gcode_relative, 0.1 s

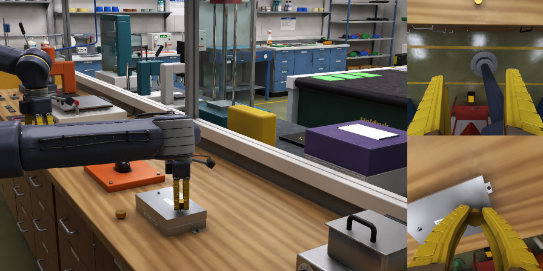R 640 -446 78, 0 0 -100, -88 -47 0, 22. L 438 -89 278, 0 0 -100, -48 -88 0, 110. Camera -611 -1056 682, 89 38 -26, 39 -92 1

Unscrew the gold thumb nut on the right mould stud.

T1 G91 G1 X0.0 Y0.0 Z0.0 A0.1 B0.0 C3.4 S2.8
T2 G91 G1 X0.0 Y0.0 Z0.0 A0.0 B0.0 C0.0 S110.2
